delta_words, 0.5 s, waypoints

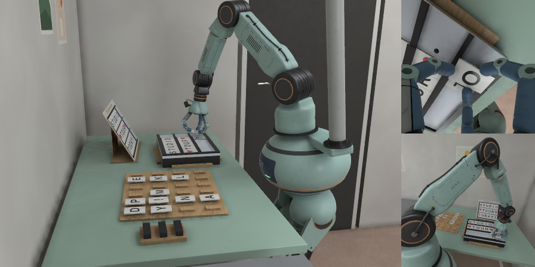R -21 470 1780, -12 99 -3, 97 12 22, 42, tips 0 -30 133, 25 13 132, -25 13 132. Base. Camera 541, 0 26 97, 100 0 0

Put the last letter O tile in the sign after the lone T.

R left 5 down 7 away 34 cw 2 close 14t500500500i495499498m505499498 B500500500
